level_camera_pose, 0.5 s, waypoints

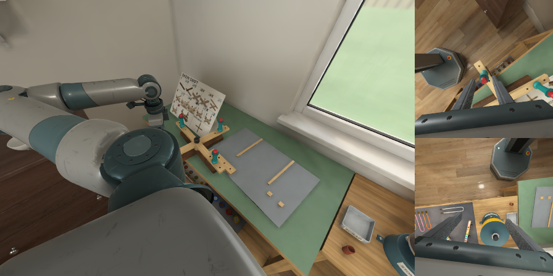R 629 303 -90, 0 100 0, -47 0 88, 128. L -199 509 486, 1 100 -3, -19 3 98, 49. Base. Head 62 45. Camera 694, 0 71 70, 100 0 0
R657576227500600500453500588128 L450627372501600497481503598049 B500500500 E500500

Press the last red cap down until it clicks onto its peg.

L443624375515593467463536586128
